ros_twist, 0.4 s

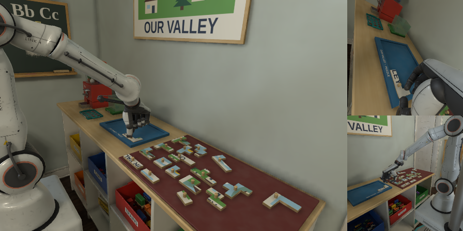R 509 150 58, 1 2 -100, 70 72 2, 8, tips 24 45 154, 25 88 157, 9 61 104, -14 57 91, -31 56 82. Base. Camera 50 -639 479, 63 70 -33, 75 -65 5

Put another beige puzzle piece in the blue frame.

twist: {linear: {x: -0.090, y: -0.167, z: 0.002}, angular: {x: -0.03, y: -0.01, z: 0.93}}
gripper: {position: 0.008}
thumb: {thumb_x: 0.000, thumb_y: 0.000, thumb_z: 0.000}
index: {index_x: 0.000, index_y: 0.000, index_z: 0.000}
middle: {middle_x: -0.002, middle_y: -0.001, middle_z: 0.001}
ring: {ring_x: 0.000, ring_y: 0.000, ring_z: 0.000}
little: {little_x: 0.002, little_y: 0.000, little_z: 0.004}
cmd_vel: {linear: {x: 0.000, y: 0.000}, angular: {z: 0.000}}
